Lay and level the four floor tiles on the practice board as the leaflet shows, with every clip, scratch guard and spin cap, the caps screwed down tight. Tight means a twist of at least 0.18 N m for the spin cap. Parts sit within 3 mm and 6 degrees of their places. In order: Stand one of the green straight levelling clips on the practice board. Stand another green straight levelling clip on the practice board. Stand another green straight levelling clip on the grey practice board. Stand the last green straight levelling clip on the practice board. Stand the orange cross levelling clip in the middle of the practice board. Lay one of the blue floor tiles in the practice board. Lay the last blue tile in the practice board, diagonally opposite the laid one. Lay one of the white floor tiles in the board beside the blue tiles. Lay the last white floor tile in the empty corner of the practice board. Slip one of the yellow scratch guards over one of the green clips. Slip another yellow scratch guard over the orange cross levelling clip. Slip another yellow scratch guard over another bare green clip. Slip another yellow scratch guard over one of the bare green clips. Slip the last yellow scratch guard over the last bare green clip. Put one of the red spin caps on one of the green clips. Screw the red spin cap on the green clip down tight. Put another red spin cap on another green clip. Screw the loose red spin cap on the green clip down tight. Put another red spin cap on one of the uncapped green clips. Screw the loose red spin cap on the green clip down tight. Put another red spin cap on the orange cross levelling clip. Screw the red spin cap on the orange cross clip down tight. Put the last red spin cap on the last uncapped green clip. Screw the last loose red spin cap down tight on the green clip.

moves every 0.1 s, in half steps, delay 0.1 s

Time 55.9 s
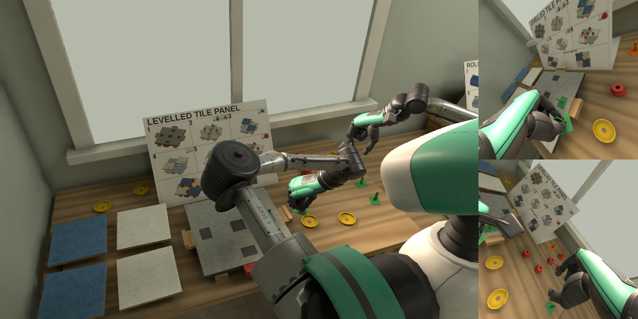C537 R589646456499600500427499568014t515526624i515567625m507543574r490540566l479539559e683617406 L537671422500600500597500474000t515461624i517448626m506456567r490459560l479460554e494599370

L395498544500462502500
L395500544500462500500
L396504542500462500500
L396508540500462502500
L398516541500462502500e503518507
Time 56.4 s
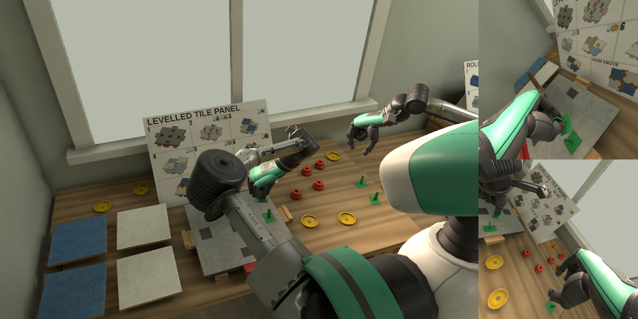C537 R589646456499600500427499568014t515526624i515567625m507543574r490540566l479539559e683617406 L510671434500600499600500509000t515461624i517448626m506456567r490459560l479460554e489603368

L402522542502464500500
L419524537502470500500
L440522525502478502500
L467512514502488502500
hold
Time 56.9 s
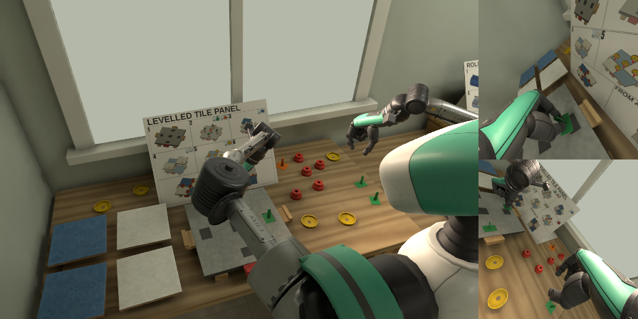C537 R589646456499600500427500568014t515526624i515567625m507543574r490540566l479539559e683617406 L491677442500600499594500533000t515461624i517448626m506456567r490459560l479460554e491609371

hold
hold
hold
hold
L500506500497496504500
L502512500495492507500
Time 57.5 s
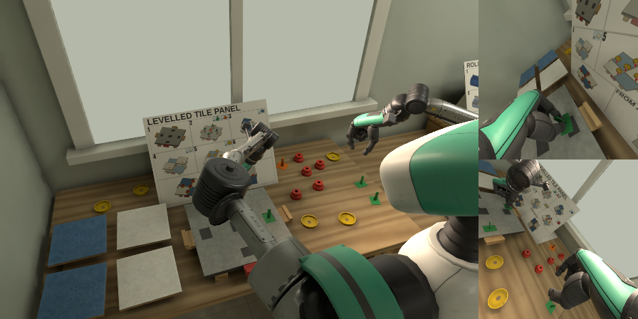C537 R589646456499600500427499568014t515526624i515567625m507543574r490540566l479539559e683617406 L491677442499600500594501533000t515461624i517448626m506456567r490459560l479460554e492609371

L502522500490486510500
L502524500487482512500
L502522500487484512500
L502518500492488509500
L500514500495494505500
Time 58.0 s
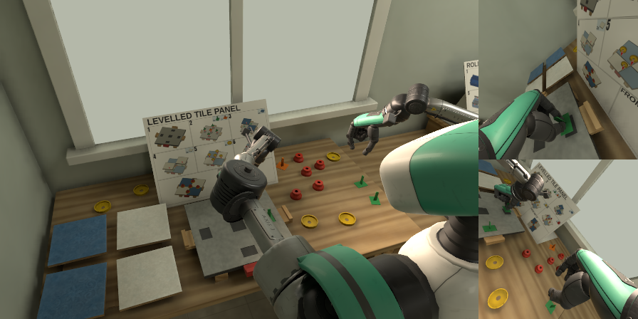C537 R589646456499600500427500568014t515526624i515567625m507543574r490540566l479539559e683617406 L491682442491599490589513544000t515461624i517448626m506456567r490459560l479460554e502616378

L500510500
L500508500
L500506500
L502502502
L503500505
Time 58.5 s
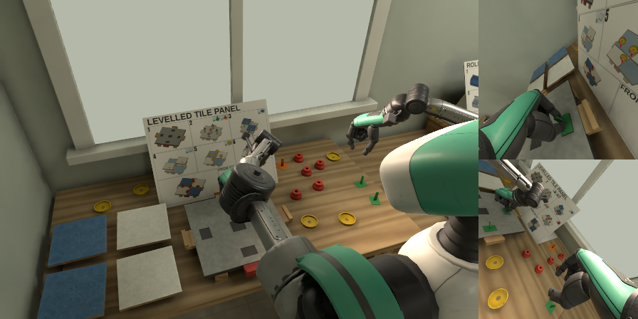C537 R589646456499600500427499568014t515526624i515567625m507543574r490540566l479539559e683617406 L491685442490599488588515545000t515461624i517448626m506456567r490459560l479460554e504618378

L505500507
L503500507502500498500
L502502500509500496500
L501502496515500495500
L501502496513500496500
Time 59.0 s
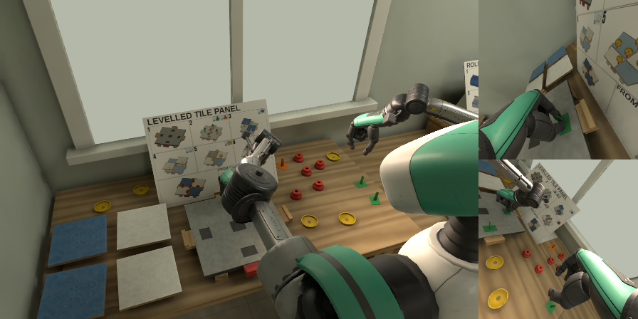C537 R589646456499600500427499568014t515526624i515567625m507543574r490540566l479539559e683617406 L491685443491599492588511546000t515460624i516447626m506456567r490459560l479460554e502617377

hold
hold
Lt502496499i501506498r500499499
Lt500499500i500502500r500500499
Lt500501500i500499500r500501500
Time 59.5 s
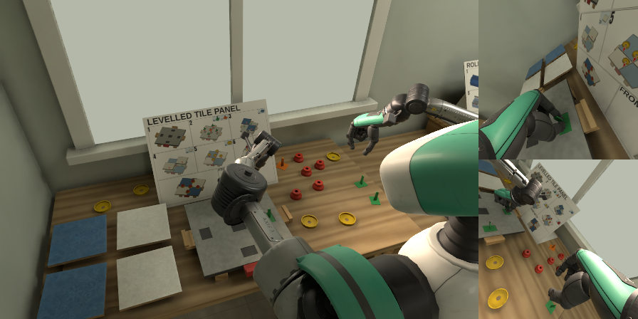C537 R589646456499600500427499568014t515526624i515567625m507543574r490540566l479539559e683617406 L491685442492600496588509546000t515460624i516446626m506456567r490458560l479460554e500617376

Lt500502500r500500501
Lt500502500i500498500
Lt500503500i499495501
Lt500506500i498489501m500500501r500500501l500500501
Lt501511500i498483499m500500504r500500502l500501502
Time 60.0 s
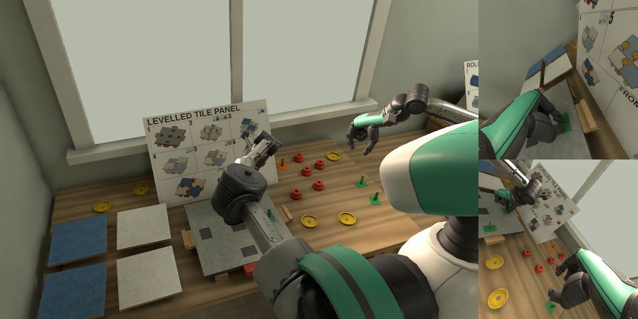C537 R589646456499600500427499568014t515526624i515567625m507543574r490540566l479539559e683617406 L491685442492600496588509546000t514463624i516445626m506456567r490459560l479460554e500617377

Lt501510500i499487497m500500506l500502503
Li500493497r500500502l501501503
Li500498499m500501503r500500502
Lm500500502r500500502l501500502
Lr500500502
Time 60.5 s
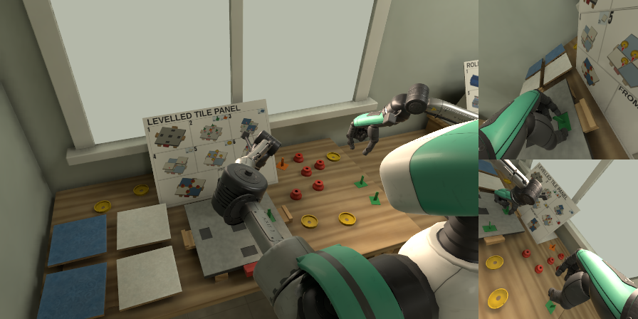C537 R589646456499600500427499568014t515526624i515567625m507543574r490540566l479539559e683617406 L492685443492600496588509546015t515474624i515432625m506456574r490459565l479461559e500617377

Ll500500501
L500496500i500501500r500501501
L499484496504500499500r500501501e489482494
L497470493507500497500e478472487
L495456493507500497500e476468485
L497448493e484470489
L500448498
